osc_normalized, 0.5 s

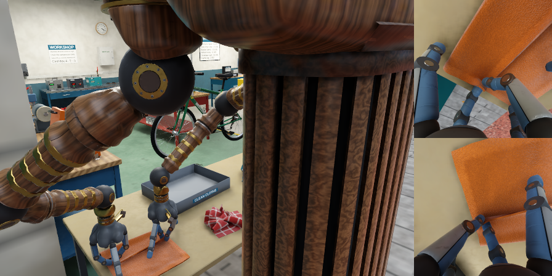R 577 -34 31, 0 0 -100, 87 50 0, 0, tips 0 -8 182, 128 0 172, 0 9 183, -116 0 177. L 594 195 24, 0 0 -100, -18 -98 0, 0, tips 0 10 175, 116 0 177, 2 -10 173, -116 0 177. Base. Camera -329 498 789, 72 -63 -29, -66 -75 -3

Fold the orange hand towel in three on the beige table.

[-0.006, 0.003, 0.001, 0.000, 0.000, 0.000, 0.63, 0.000, -0.366, 0.123, 0.073, 0.000, -0.061, 0.006, 0.458, 0.209, -0.176, 0.000, -0.115, -0.007, -0.003, 0.001, 0.000, 0.000, 0.000, 0.65, 0.000, 0.236, 0.122, 0.188, 0.000, -0.122, 0.001, -0.285, 0.175, -0.183, 0.000, -0.118, 0.000, 0.000, 0.000]
